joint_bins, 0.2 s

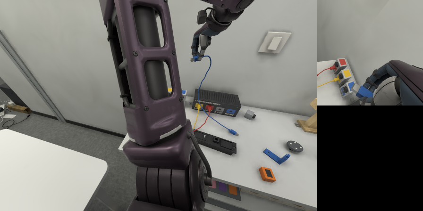R joints 155 22 55 101 72 72 95, 52 -572 362, -1 -1 -100, 48 -88 0, 11, tips 12 25 104, 19 49 105, 6 49 105, -8 36 47, -18 35 42. Torso joints 578. Base. Head -75 41. Camera 71 -84 527, 19 -73 -66, -97 -26 0

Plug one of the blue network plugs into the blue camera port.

123 128 130 134 133 125 137 0 128 128 128 128 128 128 128 128 128 128 128 128 128 128 128 128 128 128 128 128 128
